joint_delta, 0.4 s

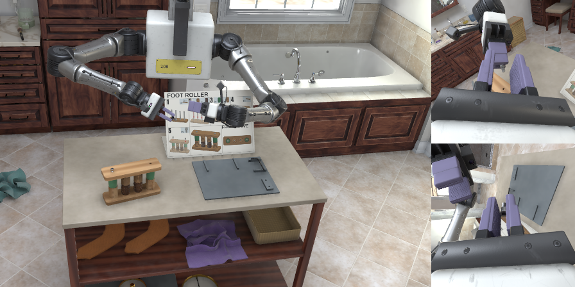R joints 95 45 -102 113 110 -15 36, 526 -44 338, 27 87 -40, 41 -48 -77, 12. L joints 60 30 -51 88 144 -67 81, 525 40 386, -35 -94 1, -81 30 -50, 26. Torso joints 383. Base. Camera 2155 -99 1281, -83 12 -54, 9 99 9

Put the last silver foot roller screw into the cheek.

R584425399414494274502488 L503500501500501500503500 T497 B500500500
